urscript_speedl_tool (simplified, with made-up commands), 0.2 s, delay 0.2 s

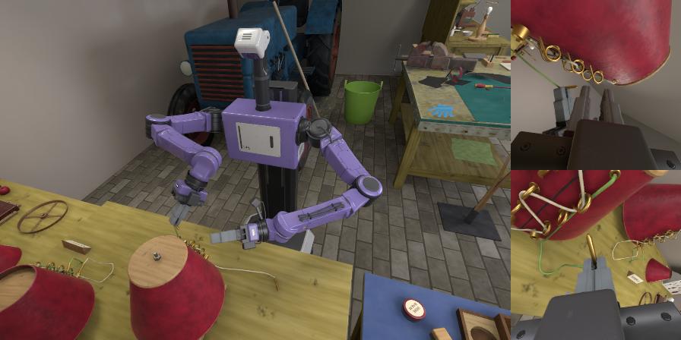R -298 584 531, -55 70 -46, -65 -70 -30, 5. L -165 593 461, -97 -10 -22, 22 -74 -64, 17. Base. Camera 787, -5 61 79, 100 8 0

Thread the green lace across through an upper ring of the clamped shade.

right: speedl(in_tool([0.070, 0.057, -0.039, -0.73, -0.09, -0.97]), a=5)
right: rq_move(255)
left: speedl(in_tool([-0.002, 0.004, 0.000, 0.00, 0.00, 0.00]), a=5)
left: rq_move(209)
set_base([0.000, 0.000, 0.00])
